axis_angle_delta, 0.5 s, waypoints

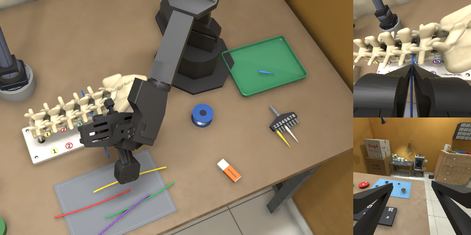R 254 -486 182, 95 17 -26, 21 -97 13, 66. L 219 162 102, -62 -31 -72, -11 94 -31, 2. Camera 694 110 999, -42 22 -88, 34 94 7

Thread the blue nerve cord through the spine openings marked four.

right position: 0.0 0.0 0.0
left position: 0.0 0.0 0.0; rotation: -0.35 -0.64 0.68 0.1; gripper: 1.7
